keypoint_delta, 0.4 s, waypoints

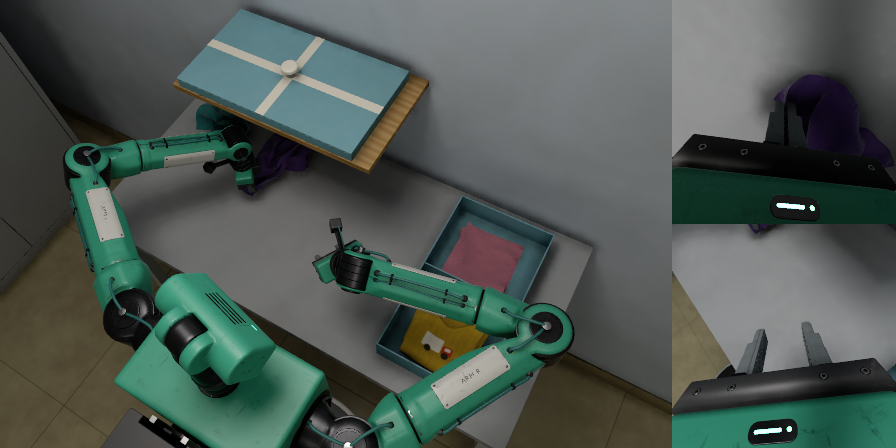R -114 1244 642, -33 75 58, 87 0 49, 43. L -359 1427 965, 0 100 0, -12 0 99, 2. Base. Camera 1452, -7 86 50, 100 8 0

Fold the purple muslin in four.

R506498496495495502494495504 L491456452505499506502500515 B500500500
